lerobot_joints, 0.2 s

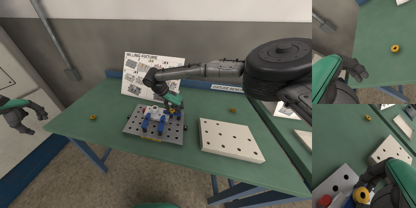R joints 109 10 -118 75 92 -103 151, 525 -102 85, 0 -1 -100, -2 -100 1, 21, tips 9 28 124, 25 63 125, 4 65 125, -10 43 55, -22 42 50. L joints 135 115 -114 132 68 -77 30, 378 421 170, 0 0 -100, -98 -18 0, 50, tips 15 -15 125, 23 -79 126, 6 -79 125, -10 -40 66, -21 -39 60. Torso joints 269. Base. Head -2 35. Camera 131 -2 471, 75 -2 -66, -3 -100 0
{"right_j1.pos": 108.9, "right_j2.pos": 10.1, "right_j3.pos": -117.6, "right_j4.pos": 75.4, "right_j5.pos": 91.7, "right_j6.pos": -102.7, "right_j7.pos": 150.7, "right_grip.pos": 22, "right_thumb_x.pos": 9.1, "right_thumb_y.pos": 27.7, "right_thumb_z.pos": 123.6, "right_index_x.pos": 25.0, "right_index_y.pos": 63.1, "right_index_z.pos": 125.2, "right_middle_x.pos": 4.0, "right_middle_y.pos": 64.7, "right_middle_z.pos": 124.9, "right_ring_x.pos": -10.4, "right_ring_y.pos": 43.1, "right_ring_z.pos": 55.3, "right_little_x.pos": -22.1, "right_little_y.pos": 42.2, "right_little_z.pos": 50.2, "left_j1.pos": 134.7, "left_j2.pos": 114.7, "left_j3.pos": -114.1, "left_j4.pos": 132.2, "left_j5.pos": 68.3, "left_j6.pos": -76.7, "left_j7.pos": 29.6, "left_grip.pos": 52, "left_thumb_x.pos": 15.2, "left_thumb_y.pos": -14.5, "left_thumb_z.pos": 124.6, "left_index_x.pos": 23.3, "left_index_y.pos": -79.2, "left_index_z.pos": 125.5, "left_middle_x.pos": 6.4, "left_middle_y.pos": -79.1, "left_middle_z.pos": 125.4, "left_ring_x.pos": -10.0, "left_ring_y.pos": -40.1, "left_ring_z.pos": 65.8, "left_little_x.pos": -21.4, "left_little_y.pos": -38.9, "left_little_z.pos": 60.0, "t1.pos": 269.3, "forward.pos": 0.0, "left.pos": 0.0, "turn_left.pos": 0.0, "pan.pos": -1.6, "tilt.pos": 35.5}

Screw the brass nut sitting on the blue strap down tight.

{"right_j1.pos": 105.7, "right_j2.pos": 6.5, "right_j3.pos": -116.5, "right_j4.pos": 63.2, "right_j5.pos": 99.8, "right_j6.pos": -108.5, "right_j7.pos": 161.6, "right_grip.pos": 6, "right_thumb_x.pos": 20.9, "right_thumb_y.pos": 68.9, "right_thumb_z.pos": 104.1, "right_index_x.pos": 19.8, "right_index_y.pos": 40.7, "right_index_z.pos": 115.8, "right_middle_x.pos": 4.9, "right_middle_y.pos": 46.5, "right_middle_z.pos": 116.5, "right_ring_x.pos": -10.7, "right_ring_y.pos": 43.5, "right_ring_z.pos": 55.1, "right_little_x.pos": -21.5, "right_little_y.pos": 41.7, "right_little_z.pos": 50.4, "left_j1.pos": 134.7, "left_j2.pos": 114.8, "left_j3.pos": -114.0, "left_j4.pos": 132.4, "left_j5.pos": 68.4, "left_j6.pos": -76.8, "left_j7.pos": 29.6, "left_grip.pos": 52, "left_thumb_x.pos": 15.3, "left_thumb_y.pos": -14.4, "left_thumb_z.pos": 124.5, "left_index_x.pos": 23.3, "left_index_y.pos": -79.4, "left_index_z.pos": 125.6, "left_middle_x.pos": 6.3, "left_middle_y.pos": -79.9, "left_middle_z.pos": 125.8, "left_ring_x.pos": -10.0, "left_ring_y.pos": -40.2, "left_ring_z.pos": 65.9, "left_little_x.pos": -21.2, "left_little_y.pos": -38.9, "left_little_z.pos": 60.0, "t1.pos": 269.9, "forward.pos": 0.0, "left.pos": 0.0, "turn_left.pos": 0.0, "pan.pos": -1.6, "tilt.pos": 35.5}
